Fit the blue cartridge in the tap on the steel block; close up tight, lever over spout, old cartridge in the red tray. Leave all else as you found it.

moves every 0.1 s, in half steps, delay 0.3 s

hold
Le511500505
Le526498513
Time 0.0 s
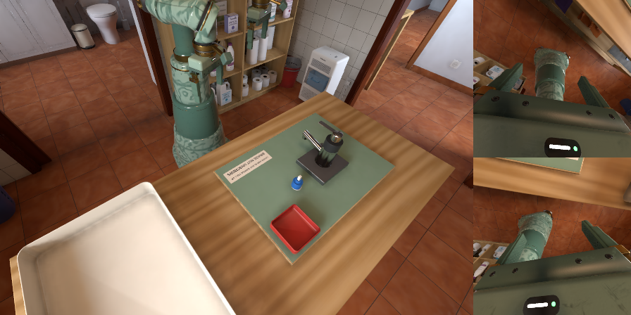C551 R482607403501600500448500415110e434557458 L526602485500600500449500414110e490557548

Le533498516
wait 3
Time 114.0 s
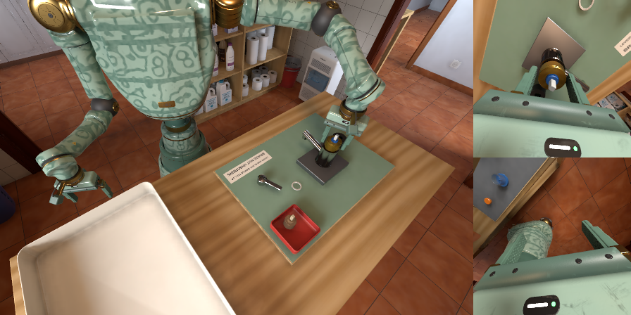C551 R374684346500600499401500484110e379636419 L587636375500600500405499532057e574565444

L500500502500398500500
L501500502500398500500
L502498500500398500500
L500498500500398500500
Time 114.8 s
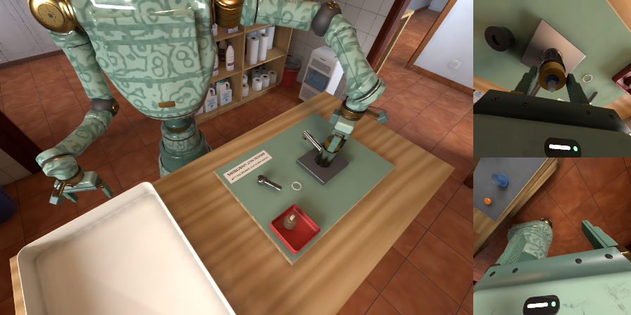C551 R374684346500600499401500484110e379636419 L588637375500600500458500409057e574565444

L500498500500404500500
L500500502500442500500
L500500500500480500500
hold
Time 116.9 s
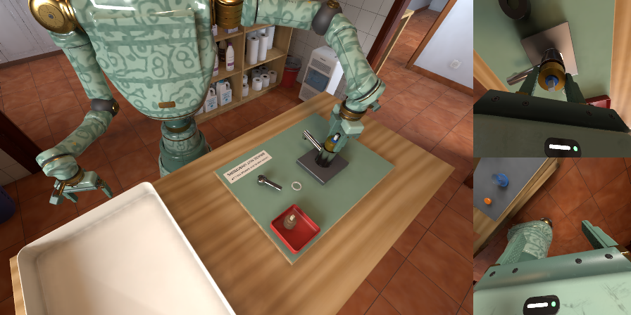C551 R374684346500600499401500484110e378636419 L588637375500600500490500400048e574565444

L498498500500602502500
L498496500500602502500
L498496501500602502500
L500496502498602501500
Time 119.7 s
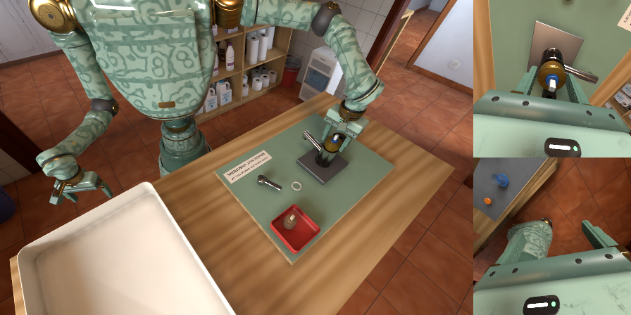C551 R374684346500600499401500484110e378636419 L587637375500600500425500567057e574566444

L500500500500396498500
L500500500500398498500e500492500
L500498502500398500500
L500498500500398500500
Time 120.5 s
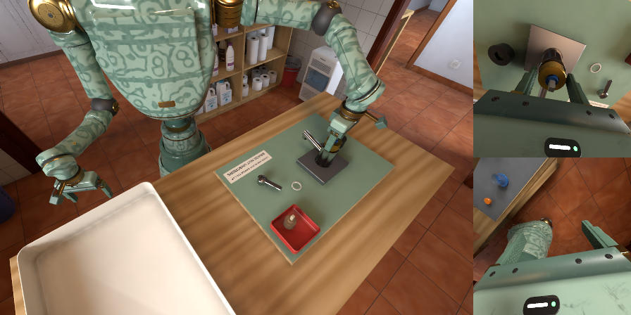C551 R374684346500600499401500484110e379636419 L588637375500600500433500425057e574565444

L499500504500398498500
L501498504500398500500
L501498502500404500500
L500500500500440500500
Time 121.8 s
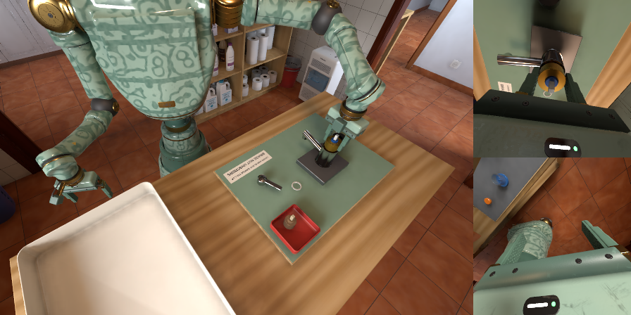C551 R374684346500600499401500484110e379636419 L588637376500600500558500419049e574565445

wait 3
L498498501500546500500
L498498500500592500500
L498498500500608500500
L496498501500608500500
L496498501498608500500
L496498501500610502500
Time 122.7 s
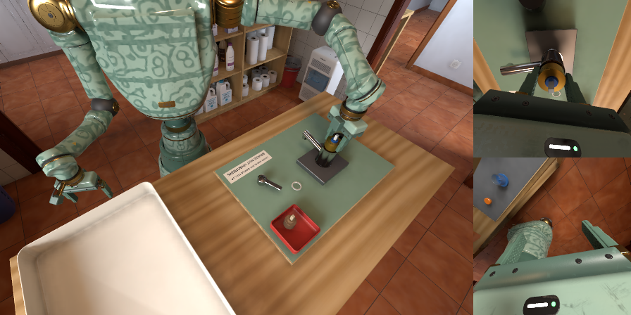C551 R374684346500600499401500484110e379636419 L588637376500600500518500402049e574565444

L495498503500610502500
L495498503500608502500e502492500
L495496503500608502500
L497496505500610502500
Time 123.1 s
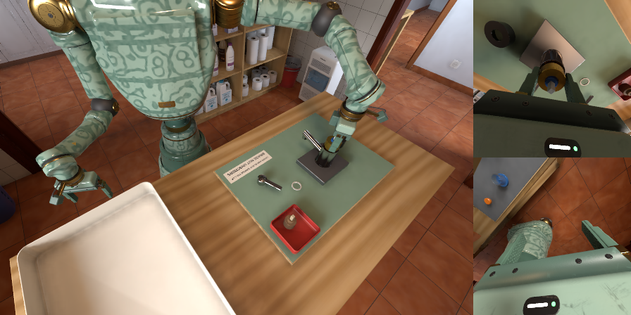C551 R374684346500600500401500484110e379636419 L588637375500600500440500420049e574566444

L497496505500610502500
L499496506500602502500
L499496506501572502500
L500496506501540502500
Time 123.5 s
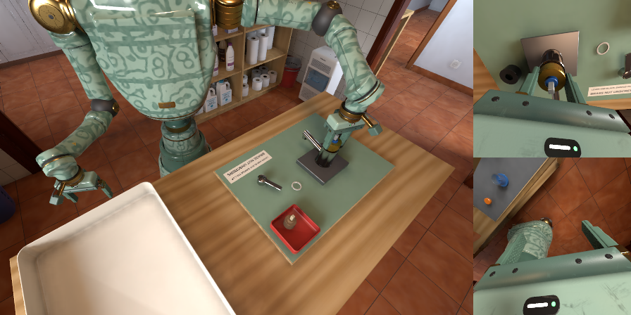C551 R374684346500600500401500484110e378637419 L587637375501600500400501490049e574565444

L500496506501526502500
L500496506501524502500
L500496506501524502500
L500496506501524502500
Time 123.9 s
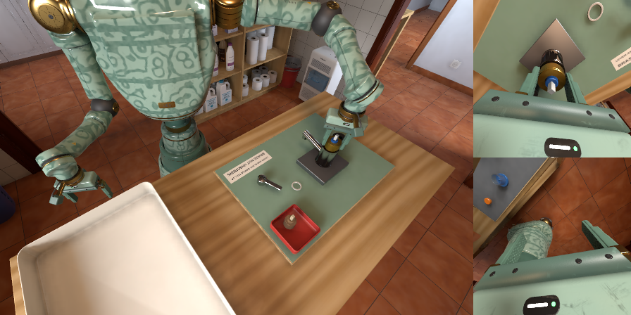C551 R374684346500600500401500484110e378637419 L587637375501600499406501535049e574565444

L500496506502518500500
L502496507502514500500
L500498502500498500500
hold
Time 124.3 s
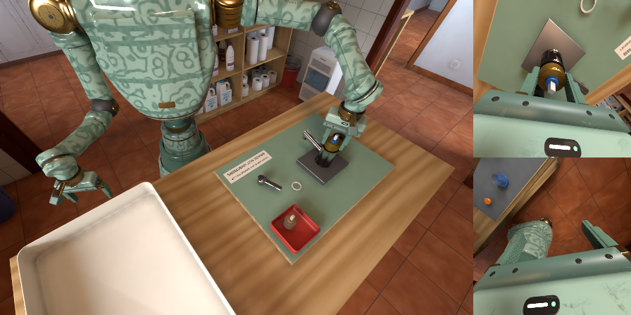C551 R374684346500600500401500484110e378637419 L587637375500600499414500550049e574565444

hold
hold
hold
L500498502500508500500
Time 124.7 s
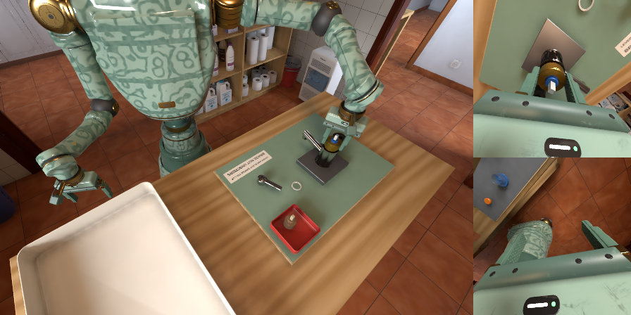C551 R374684346500600499401500484110e378637419 L587637375500600499414500551049e574565444

L500498502500516500500
L500498502500516500500
hold
hold
hold
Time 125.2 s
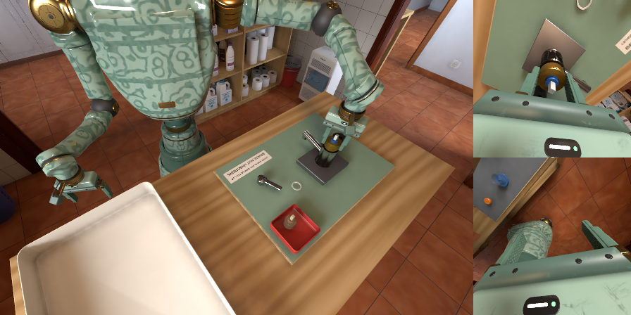C551 R374684346500600499401500484110e378637419 L587637375500600499417500555049e574565444

hold
L498498500
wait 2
L498498500502504500510
L498498500502504500514
L498496500
L500490502
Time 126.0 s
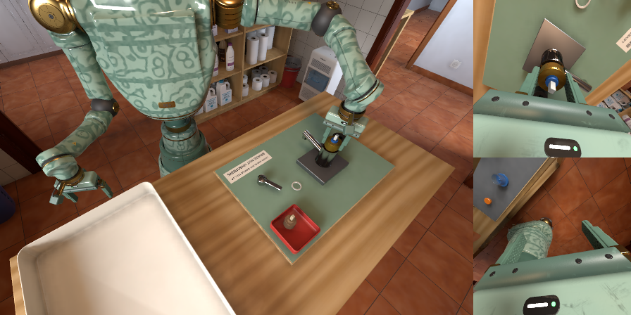C551 R374684346500600499401500484110e378637419 L587637375500600500417500556049e574565444

L500466502
L500440502500498498500
L501430502500486500500
L505434505500474500513
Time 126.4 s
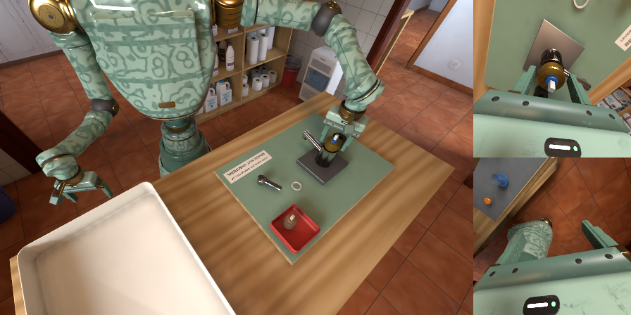C551 R374684346500600499401500484110e378637419 L587635375500600500418500558063e574565444

L517450521500468500500
L530470536502464500500
L536486546502462500500
L537494548500464500500
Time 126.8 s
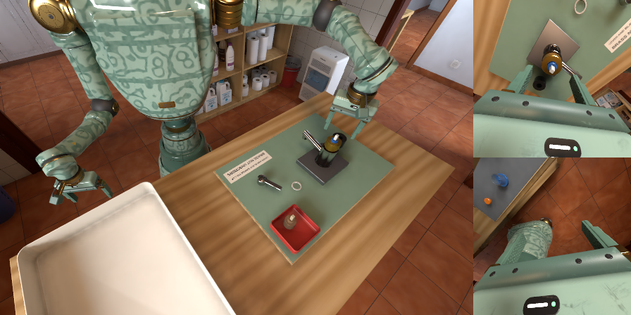C551 R374684346500600499401500484110e378637419 L589620377500600500410500543076e574561448

L539500551500464500500
L541502551500464500500
L539508549500464500500
L536518546500464500500
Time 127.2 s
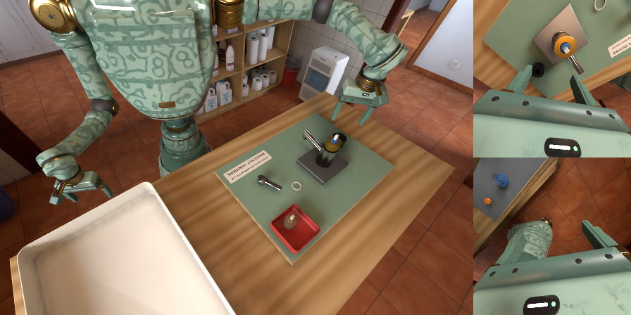C551 R374684346500600499401500484110e378637419 L597618388500600500401500516076e574558456

L533532541500464500500
L528540536500464498500
L522550528500462498500
L514556520500462500500
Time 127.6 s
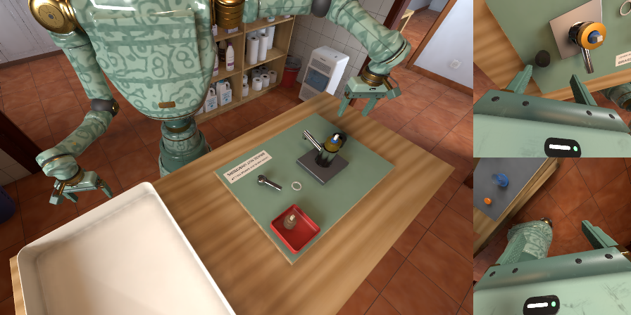C551 R374684346500600499401500484110e378637419 L604621397500600500400500491076e573556460

L507560512500464500500
L504562507500464500500
L501562502500466500500
L500562502500470500500
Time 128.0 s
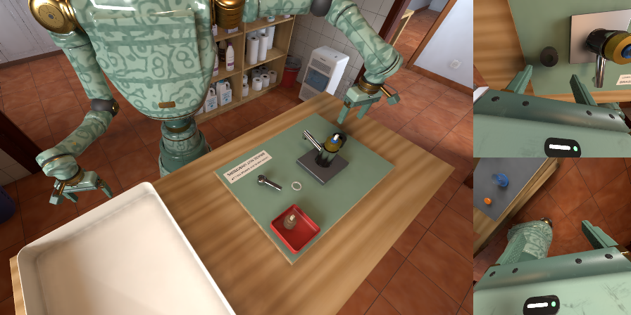C551 R374684346500600499401500484110e378637419 L609635402500600500408500460076e573557460

L500556502500482500500
L500546500
L500526500
L500506502500500498500
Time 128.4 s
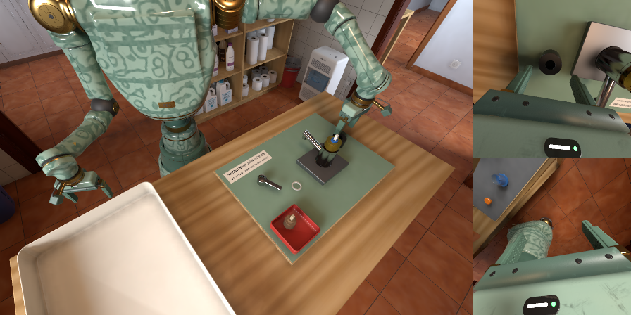C551 R374684346500600499401500484110e378637419 L609649403499600501419500441076e574561456

hold
L498498500
L500504500
L504524501
